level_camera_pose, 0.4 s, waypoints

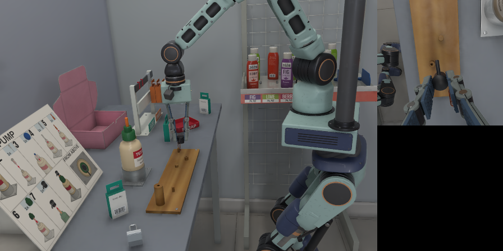R -63 475 1125, 0 100 0, -100 0 -3, 23. Base. Camera 574, -3 37 93, 100 7 0
R484619531500600500400500497023 B500500500

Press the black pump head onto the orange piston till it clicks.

R472602524500600500418500443013
